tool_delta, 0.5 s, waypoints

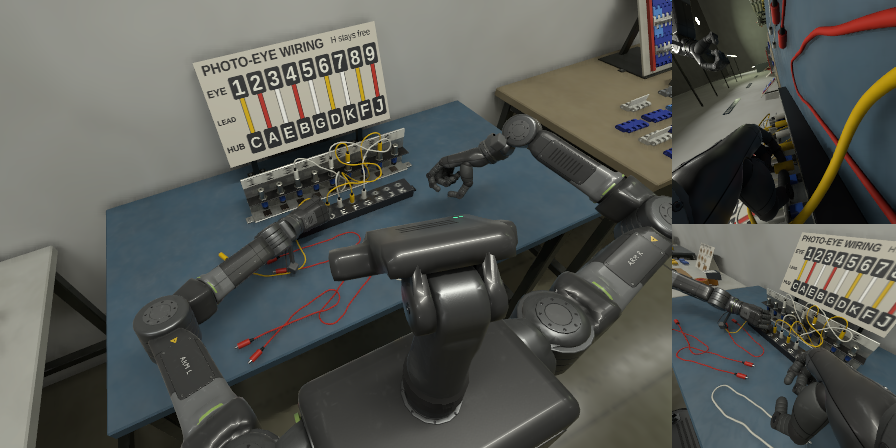R 231 623 647, -29 88 -37, -78 0 62, 9, tips 17 30 107, 18 64 107, 7 44 74, -10 40 66, -21 39 60. L -105 733 734, -10 41 91, -98 14 -17, 1, tips 16 -35 106, 19 -57 108, 6 -45 62, -10 -43 56, -22 -42 50. Base. Camera 785, -4 74 67, 100 6 0

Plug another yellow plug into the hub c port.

R501499500500500500501t500499500i500500500m500500500r500500500l499500500 L515504507502500496499t504480488i503520486m500500500r500500499l501501501 B500500500
